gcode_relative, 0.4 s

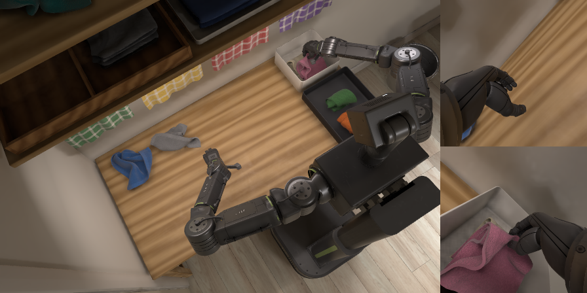R 640 -292 892, 4 0 -100, 100 -1 4, 0, tips 11 36 103, 20 48 106, 3 49 106, -11 42 103, -23 41 92. L 430 330 906, 7 -2 -100, -98 17 -7, 42, tips 13 -12 105, 18 -66 105, 3 -67 105, -10 -68 102, -23 -69 92. Base. Camera -59 452 2288, 36 -11 -93, -52 -85 -10

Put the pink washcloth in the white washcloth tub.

T1 G91 G1 X25.9 Y-0.3 Z-20.4 A-0.1 B-0.4 C0.2 S0.0
